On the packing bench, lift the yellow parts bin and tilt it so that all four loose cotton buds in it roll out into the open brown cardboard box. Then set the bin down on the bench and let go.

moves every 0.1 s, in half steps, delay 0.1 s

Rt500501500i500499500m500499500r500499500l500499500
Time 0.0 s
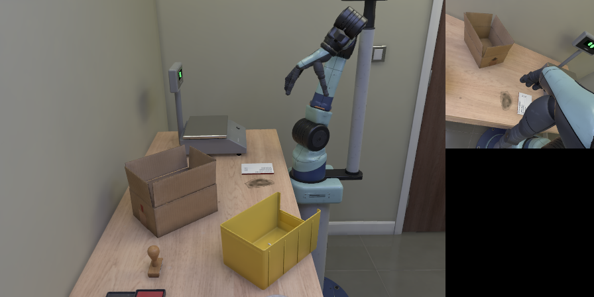C523 R560575543495599485404500528096t515488623i521606624m504606625r487607622l472604602e612553635

R495498495500494502500t500512501i500488501m500488500r500488500l500491505
R489496485501486504500t500511501i500487501l500492504
R481496473501474506500t500515501i500487501m500488500r500489500
R475496464500464508500t500513500i500488500m500488500r500489500l501490504
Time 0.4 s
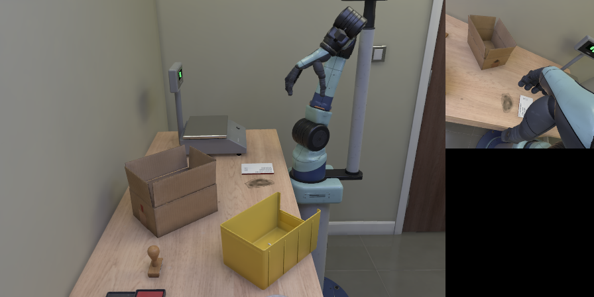C523 R559575541495599485403498523081t515498624i521594625m504596625r487596622l472596607e612553635

R470496461500458508500t500513500i500489500m500488500r500488500l500487502
R466498458502458511500t500512500i500490500m500488500r500488500l500487501
R467500456502458511500t500512500i500489500m500488500r500488500l500490500
R467504456502456511500t500510500i500488500m500488500r500488500l500491499
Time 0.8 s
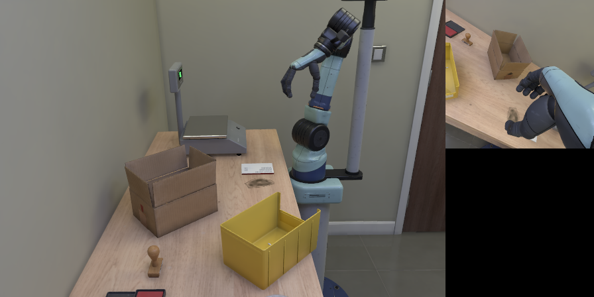C523 R554574534493599484400493498052t515514624i521581626m504581625r488582622l473580609e609552635

R465506455500456510500t500508500i500494500m500495500r500493500l500496500
R465508455500456510500t500502500i500495500m500495500r500495500l500496500
R465512455499456512500t500503500m500497500r500497500l500498500
R465514455500456510500t500503499i500495499
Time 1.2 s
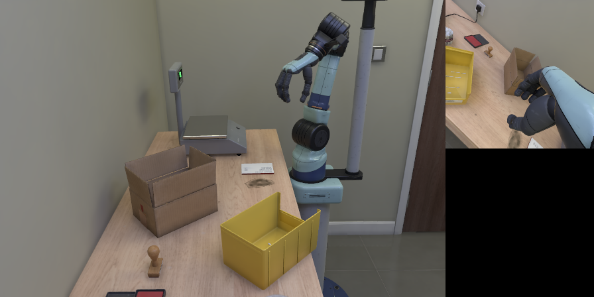C523 R547575526492598483405487471035t515522625i521571626m504572625r488572622l473574609e605551635

R465518455500456510500t501514497i500492498m500495499
R465518455500456510500t500501500i500501500m500499500
R465522455500456510500t500497501
R465524455500458510500
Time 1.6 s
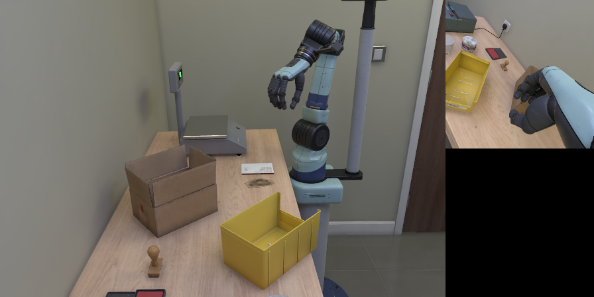C523 R540579517490598481420481443027t515527624i521568625m504569625r488570622l473573609e599549633

R465526455500458510500m500501500
R465526455500456510500t500499500
R465530455500456510500
R464532457500456510500
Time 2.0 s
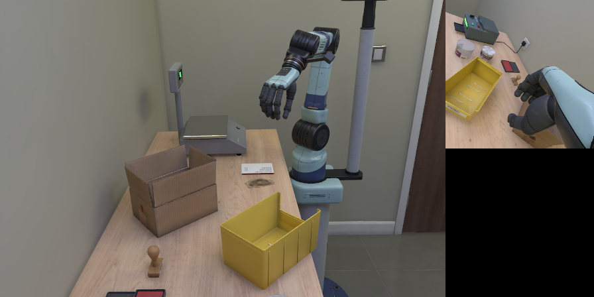C523 R535583509489597479437477426031t515524624i521570625m504570625r488570622l473573609e594548630

R466534458500456510500
R466534458500456510500
R466536458500456510500
R466538458500458510500
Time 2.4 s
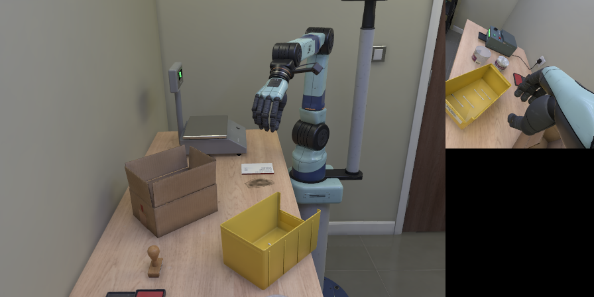C523 R529589501489597477461474412031t515524624i521570625m504570625r488570622l473573609e587548625

R468540460500458510500
R468540460500456510500
R470542461500456510500
R470542461500456510500
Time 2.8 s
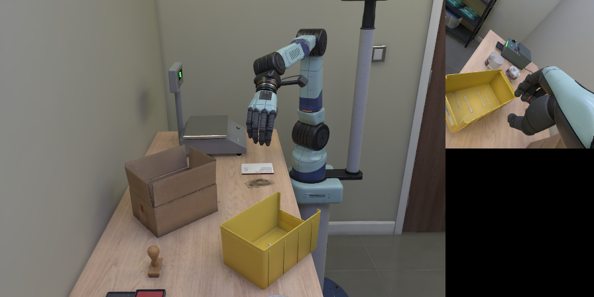C523 R522597493490596474491473404031t515524624i521570625m504570625r488570622l473573609e575548615

R472544461502456511500
R471546463502456511500
R473546463500456510500
R473548465500456510500
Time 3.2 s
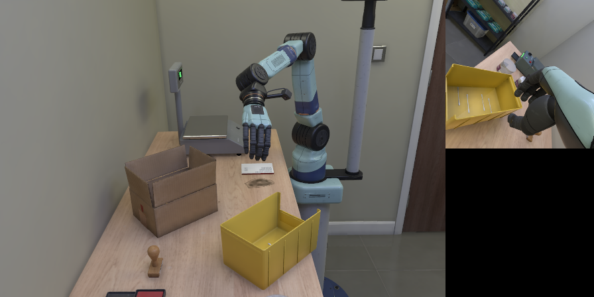C523 R518604487491596473515475405031t515524624i521570625m504570625r488570622l473573609e566550609

R475548466500456510500
R474550468500456510500
R476550468500456510500
R478550469502456511500
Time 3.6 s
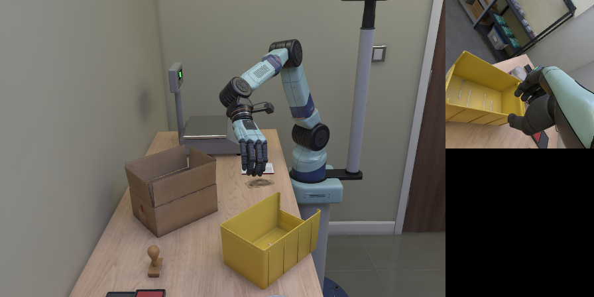C523 R513613481492595471543477413031t515524624i521570625m504570625r488570622l473573609e552555601

R480550471502458511500
R484550472502458511500
R485548476500460508500
R488540479500466508500
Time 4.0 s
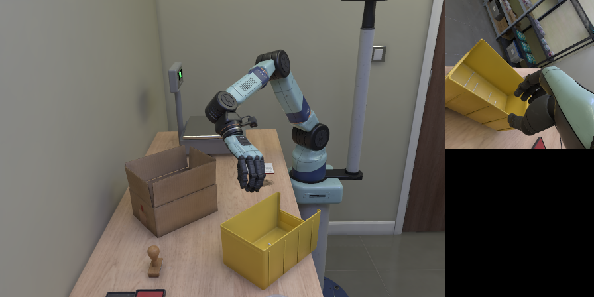C523 R509623475494595470568482429031t515524624i521570625m504570625r488570622l473573609e537566590

R491528486501476504500
hold
hold
hold
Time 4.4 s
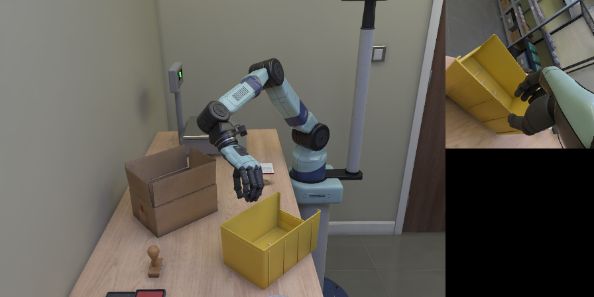C523 R508627473495595470576484437031t515524624i521570625m504570625r488570622l473573609e533570586

R511522498e507496497
R522544495
R524562493500498500500
R514564493t500505500i500495500m500495500r500495500l500495500
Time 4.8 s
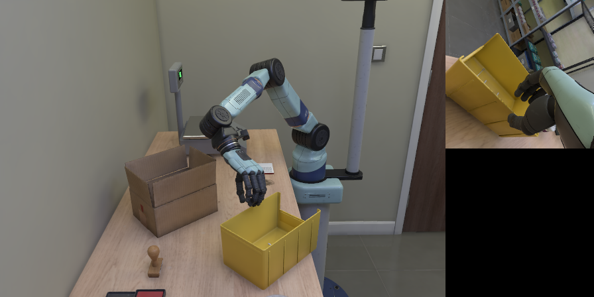C523 R511631473495595470576483437031t515524624i521570625m504570625r488570622l473573609e534570586

R506560493t501510498i500495499m500498499
R503548495t500504500i500495500m500496500
R501528496t501511497i500494498m500497499l500498500
Rt502521492i499488496m500493498r500496500l500495500
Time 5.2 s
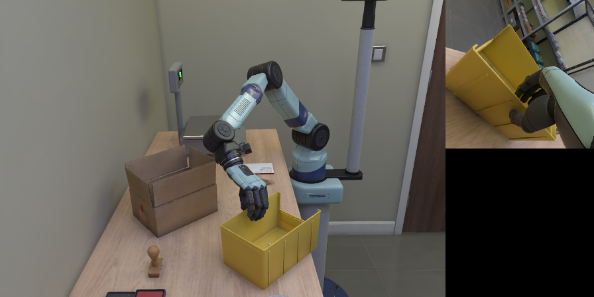C523 R512641471496595470576484437021t516530624i521565625m504566625r488566622l472568609e532572584

Rt503530487i499484494m500491497r500495500l500495500
Rt502519492i500491497m500495498
Rt502518491i500488495m500496498
Rt502519490i500485494m500497499
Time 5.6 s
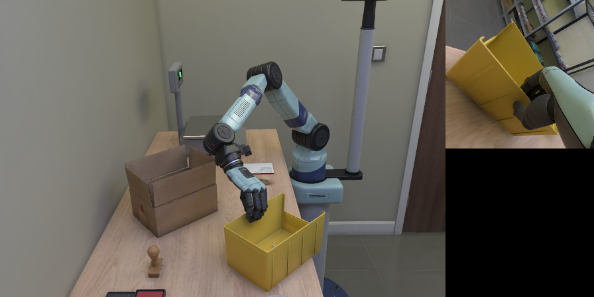C523 R512642471496595470576483437000t517545619i521558623m504558622r488561622l472563609e531573584

Rt502522489i499482493m500494499r500497500l500497500
Rm501493499r500496500l500496500
Rt502522488i499480492m501493498r500496500l500496500
Rt503523487i500479491m501492497r500496500l500496500
Rt503524487i498478491m500491497
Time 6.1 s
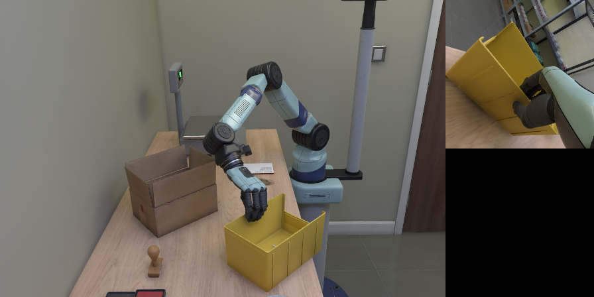C523 R512642471496595469576483437000t518546620i523557624m505557623r488557622l472558609e531572584

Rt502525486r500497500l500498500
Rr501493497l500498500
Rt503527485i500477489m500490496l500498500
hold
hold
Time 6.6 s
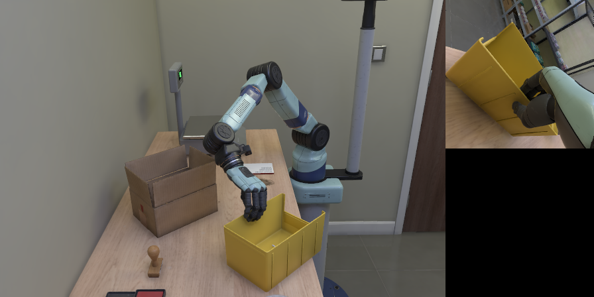C523 R512642471496595469576483438000t517545621i520556624m503556624r488555622l472556609e531572584

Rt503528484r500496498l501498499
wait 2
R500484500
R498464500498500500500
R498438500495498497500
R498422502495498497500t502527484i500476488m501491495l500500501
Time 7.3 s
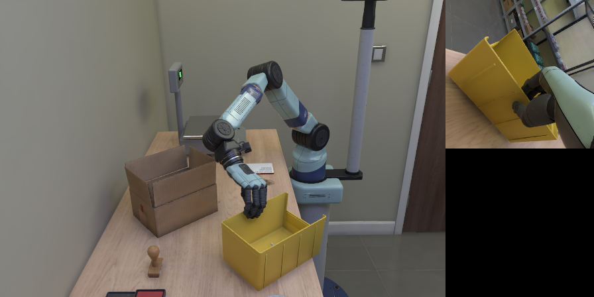C523 R512638471496595469577483438000t518546621i519557625m503555624r487553621l473554608e532572584

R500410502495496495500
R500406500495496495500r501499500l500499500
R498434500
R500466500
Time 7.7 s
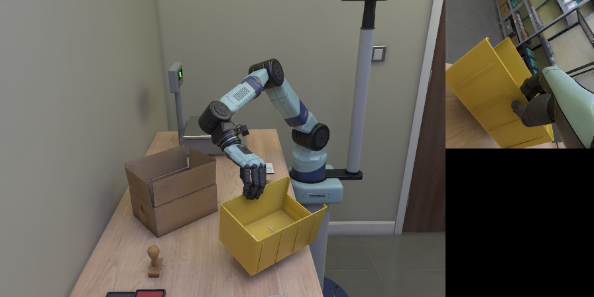C523 R512623471499594466578479440000t519546621i521557625m503555624r488554621l472554609e533570586

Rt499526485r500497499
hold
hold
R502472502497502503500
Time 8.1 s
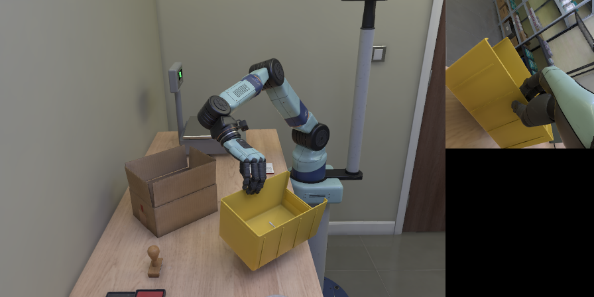C523 R512621471500594466578479440000t519546621i521557625m503555624r487554622l472553609e533570586

R503442505498502510500
R507406506498504518500
R511388507499506524500t498526485i498475487m502490494
R513376507498508528500
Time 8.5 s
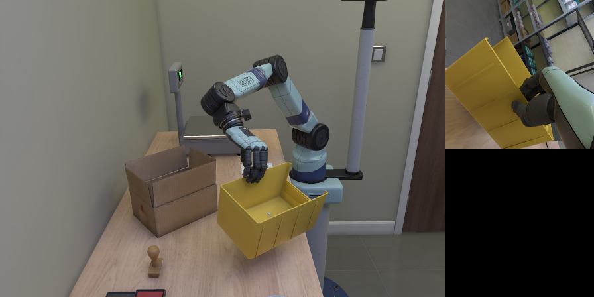C523 R512607472490594466578486439000t519546621i521557625m503555624r487554622l472553609e539566588

R512374509499510531500
R505376513501510533500
R495380521500510537500
R477388532502510539500t497526485
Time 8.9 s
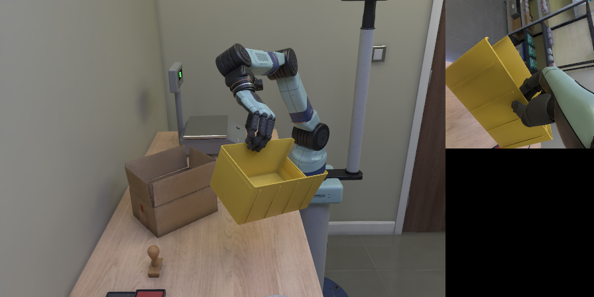C523 R513585475469589468575502434000t519546621i521557625m505555624r487554622l472553609e548561589

R460398540503512540500
R445412545505512540500
R436426549507512541500
R430440550507514541500
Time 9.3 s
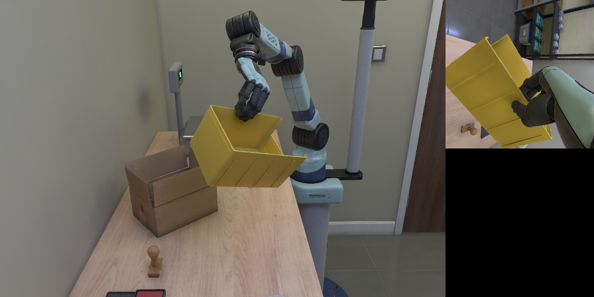C523 R505570481449581472569520430000t519546621i521557625m505556624r487555622l472553609e552559589

R430450550509514541500t496525486i498474487
R430460548509516541500
R430468546512516539500
R430476546512518539500
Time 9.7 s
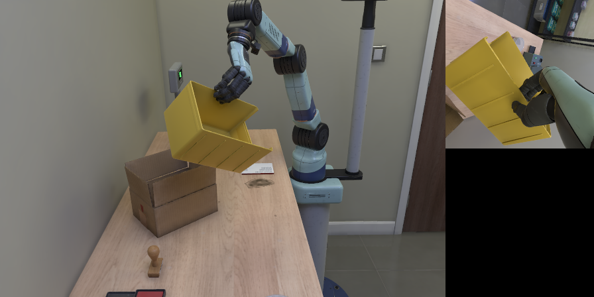C523 R489560492426565484553542426000t518545621i521556625m505556625r487555622l472553609e555558590

R431480544512518539500
R433484545512518539500
R430488546512516539500
R428492548512516539500t497527484i498476487
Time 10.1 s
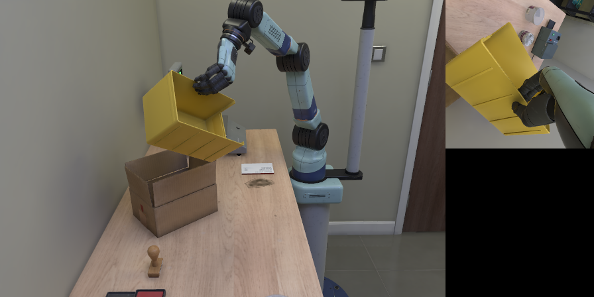C523 R478557499413549496535557425000t517545621i521556625m505556625r487556623l472553609e557556591

R424494549511516541500e527488516
R419498550511516541500
R417498553509514543500
R414502557509510541500
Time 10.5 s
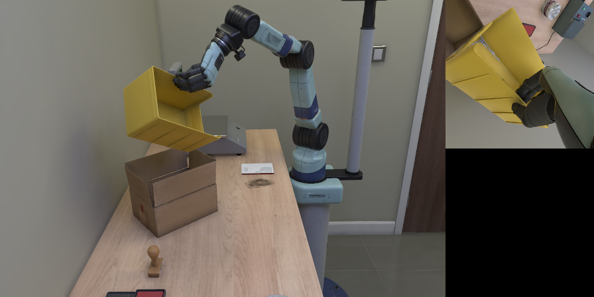C523 R461555510403523509509569428000t517543622i522554624m505556624r487557623l472553609e561554594

R414502557509508543500
R420504554511506543500t498530483i498478489r501495498
R430510548511504543500
R448512540513504544500
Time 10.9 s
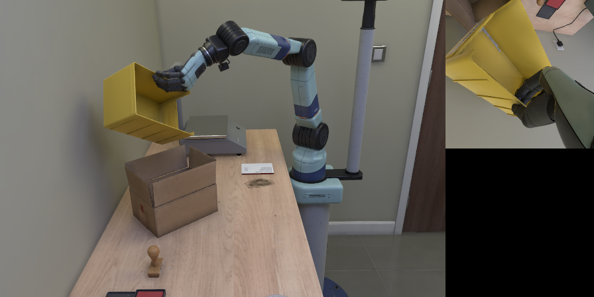C523 R448555519401499514490573432000t516542622i521554624m505556624r487557623l472553609e563553597

R465514529513502542500
R487516513513500536500t501532481i500480489
R503514505510500529500
R508510500506500520500
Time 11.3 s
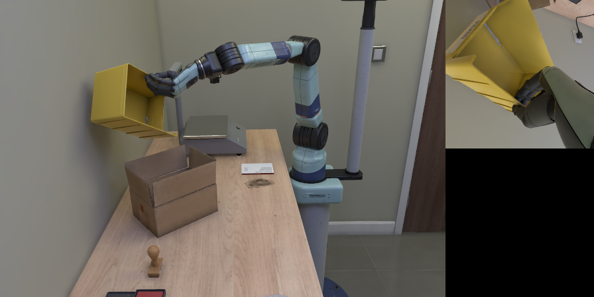C523 R442557524404475514472574438000t515542622i519553624m505555624r487556623l472553609e566552598

R506504499
Rr501497499
hold
hold
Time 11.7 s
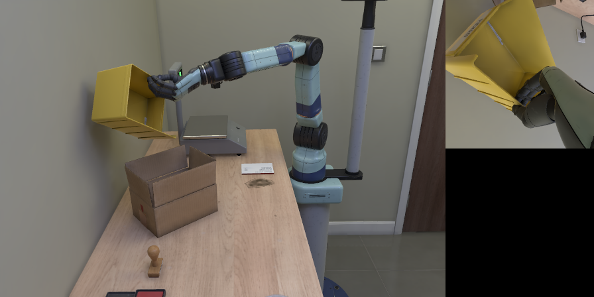C523 R444557524406469514467573440000t514542622i519554624m505555624r488556623l472553609e569552598

R508508492502500511500
R520520482506502520500t503533481r500497499
R532530466508502528500
R538532457509502535500
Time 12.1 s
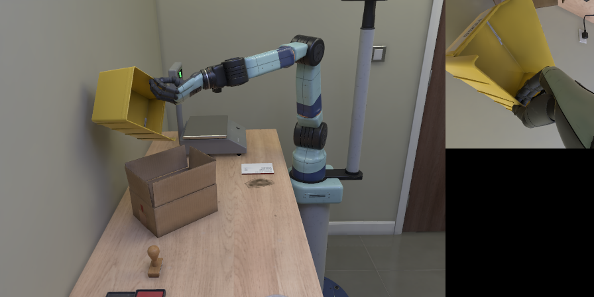C523 R446560521409461514460571442000t515542623i519554624m505555624r488556623l472553609e571552596

R542526458510502537500
R543518464512502538500
R543514475512504538500
R539514482512504538500
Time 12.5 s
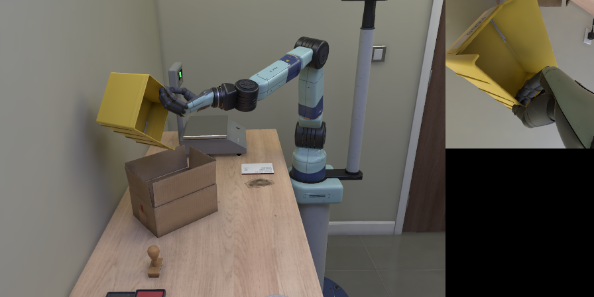C523 R453563515418443511447566447000t515542623i519554624m505555624r488556623l472553609e573553591

R535516491512506538500
R528516496515506536500t504533480r500498500
R525518499515506536500
R520520502515508536500
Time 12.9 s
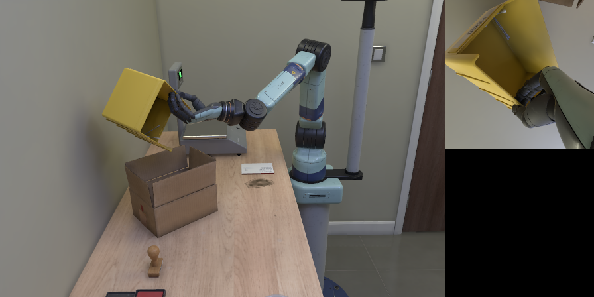C523 R460566513433426508432557454000t515542623i519554624m505555624r487556623l472553609e574555587

R522524503512508538500
R524524501513508536500
R528524494511508533500e502524453
R526522492510508529500
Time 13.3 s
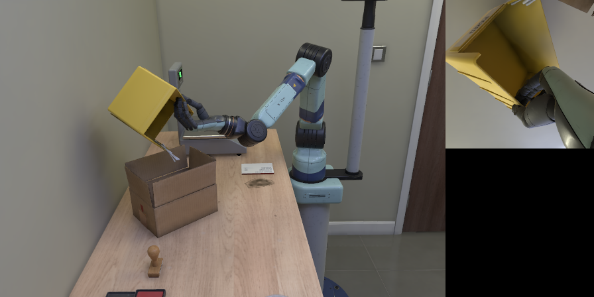C523 R465570513450414504419545462000t515542622i519554624m505555624r487555623l472553609e573557580

R520514492507506522500t504534480r499500500
hold
hold
hold
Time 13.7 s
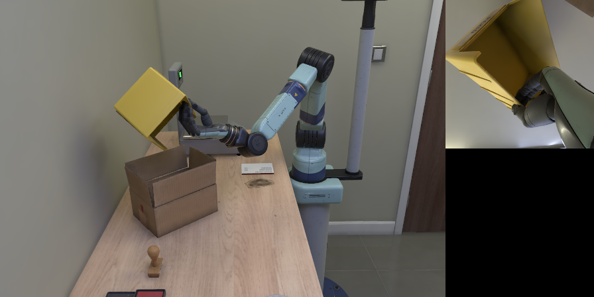C523 R469572512460408502414537466000t515542622i519554624m505555624r487555623l472553609e573560575

hold
hold
hold
hold
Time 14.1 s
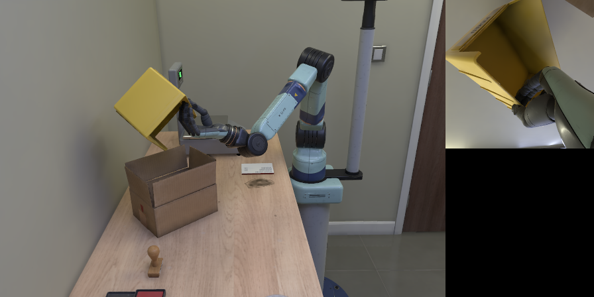C523 R469572512460408502414537466000t515542622i519554624m505555624r486555623l472553609e573561574

R491490504495498495500
R486482507493496484500
R485472505487492475500
R490468498487490466500
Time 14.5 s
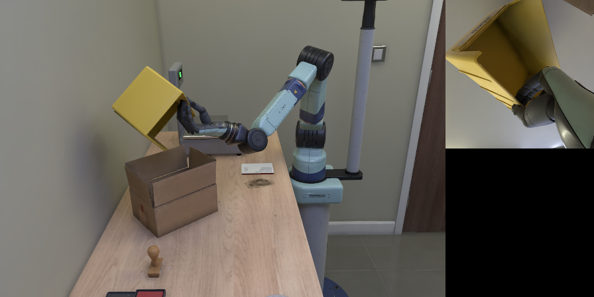C523 R467571513454411504417542464000t515542622i519554624m505555624r486555623l472553609e573559576

R498468491483490464500t505534479m500491495r501500500
R507468489484490462500
R509474488484492462500
R509476488484492462500
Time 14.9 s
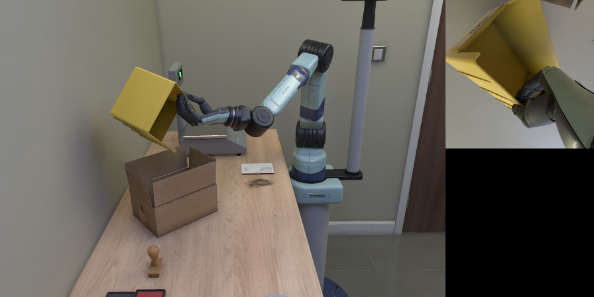C523 R466566511434425509431556455000t516542622i519554624m504555624r487556623l472553609e575555585

R505482489484494460500
R502482490484494460500r500498500
R503476488484496460500
R505468485486496460500
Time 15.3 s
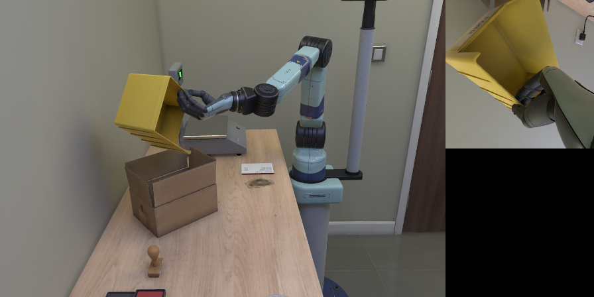C523 R466563509415449513451568445000t516542622i519554624m504556624r487556624l472553609e576552593

R510462482486496460500t505534479r500502500
R515462481486496460500
R519470478484498460500
R524476477484498460500i500480490r501496499
